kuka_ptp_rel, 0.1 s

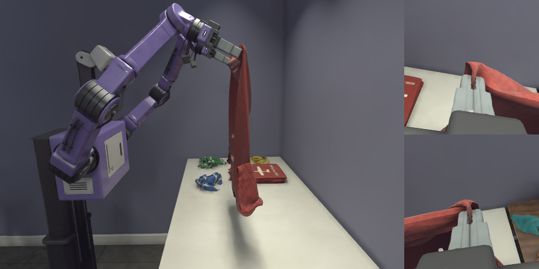R joints 142 30 87 63 -65 -94 62, 613 -200 1528, 88 1 -47, 1 -100 0, 4. L joints 133 31 104 64 -74 -104 64, 612 221 1528, 88 0 -48, 0 -100 0, 4. Torso joints 781. Base. Camera 528 -1052 1456, -3 98 -21, 100 3 -3

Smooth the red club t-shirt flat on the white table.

R: PTP_REL {A1 -0.03, A2 0.10, A3 -0.03, A4 0.11, A5 -0.04, A6 0.06, A7 0.00}
R: GRIP(2.0)
L: PTP_REL {A1 0.04, A2 -0.09, A3 -0.07, A4 -0.14, A5 0.01, A6 0.06, A7 -0.07}
L: GRIP(1.0)
SET_torso({t1 8.5})
